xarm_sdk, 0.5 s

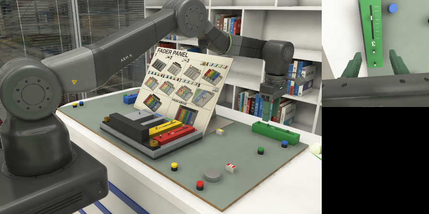R 795 -194 86, -1 0 -100, -100 -3 1, 56. Base. Camera -122 -640 465, 63 70 -34, 74 -67 -1
arm.set_servo_cartesian([795.2, -194.0, 86.1, 179.7, 0.1, -88.6])
arm.set_gripper_position(429)
base.move(0.0, 0.0, 0.0)

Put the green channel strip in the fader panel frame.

arm.set_servo_cartesian([799.4, -195.5, 73.3, 180.2, 0.1, -90.0])
